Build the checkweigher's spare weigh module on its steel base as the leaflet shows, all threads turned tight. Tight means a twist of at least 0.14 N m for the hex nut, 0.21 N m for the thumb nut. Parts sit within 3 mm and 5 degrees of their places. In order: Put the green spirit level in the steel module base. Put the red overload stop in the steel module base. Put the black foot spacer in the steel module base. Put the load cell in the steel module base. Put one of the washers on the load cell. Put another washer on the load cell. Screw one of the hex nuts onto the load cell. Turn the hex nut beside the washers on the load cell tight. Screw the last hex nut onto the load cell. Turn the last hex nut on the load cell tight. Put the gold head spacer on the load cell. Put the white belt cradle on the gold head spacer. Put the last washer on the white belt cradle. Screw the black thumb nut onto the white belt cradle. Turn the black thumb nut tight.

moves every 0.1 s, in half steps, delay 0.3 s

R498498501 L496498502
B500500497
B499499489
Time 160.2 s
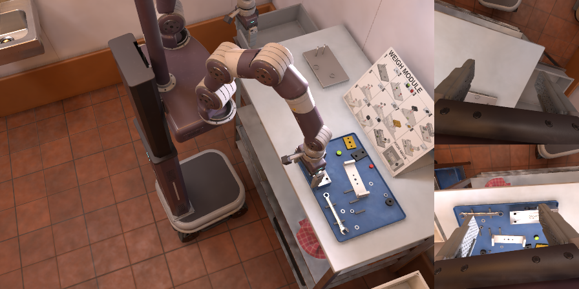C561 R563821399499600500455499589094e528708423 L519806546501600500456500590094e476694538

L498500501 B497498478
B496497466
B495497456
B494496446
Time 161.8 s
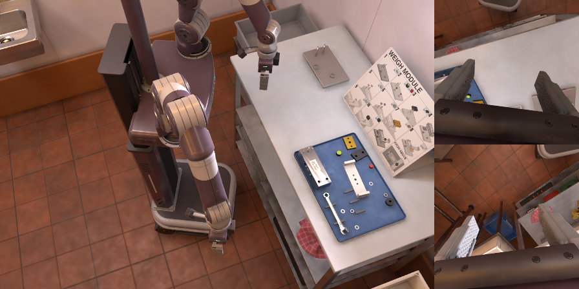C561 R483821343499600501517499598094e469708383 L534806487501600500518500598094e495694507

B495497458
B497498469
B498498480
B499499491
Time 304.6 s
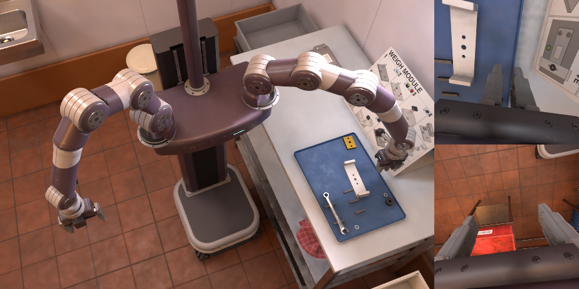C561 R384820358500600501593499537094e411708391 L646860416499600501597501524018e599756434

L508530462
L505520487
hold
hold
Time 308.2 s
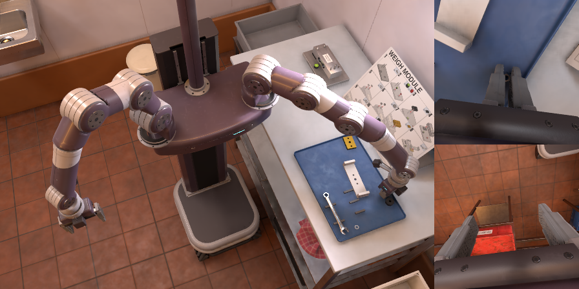C561 R384820358500600501593499537094e411708391 L649875402500600500584500554012e597780428

L498478501
L498456505500498500500
L493436526500492500500
L483430555500482500500
L476442583500472500500
L470464602501464502500
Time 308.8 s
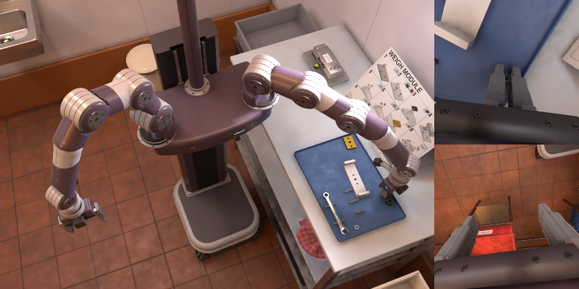C561 R384820358500600501593499537094e411708391 L648870403500600500583500555012e598769428

L467478610502462504500
L468480612501462502500
L468482612501460502500
L468482612501460502500
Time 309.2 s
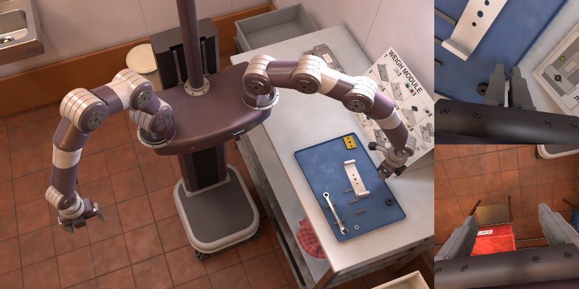C561 R384820358500600501593499537094e411708391 L644860420501600499570500572012e598751438

L468482612503460501500
L469482613503462501500
L468482612503462501500
L468482612501460502500
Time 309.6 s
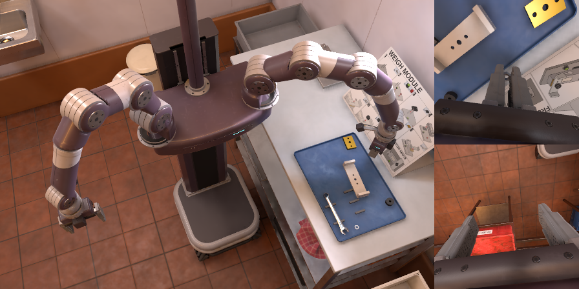C561 R384820358500600501593499537094e411708391 L638856443500600499547501588012e598742452

L468484612501460502500
L470484611503462501500
L470482611503462501500
L470482611503460501500
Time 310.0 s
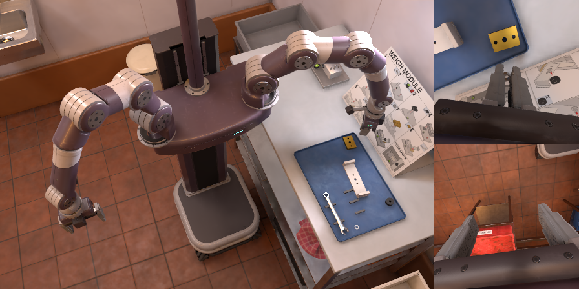C561 R384820358500600501593499537094e411708391 L631853466500600499521501598012e595736467

L470482611501460502500
L470484611500462500500
L471484613502462499500
L470484611503460501500
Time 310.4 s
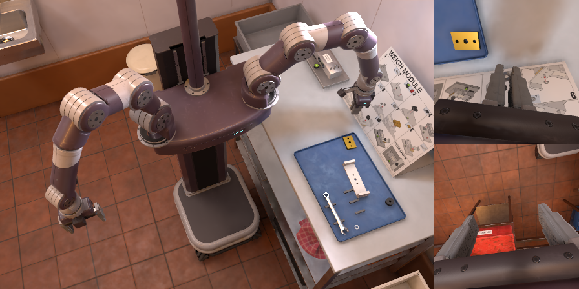C561 R384820358500600501593499537094e411708391 L625850489500600500493500600012e591733482

L470482611503460501500
L470482611503460501500
L470484611501462502500
L470484611501462502500
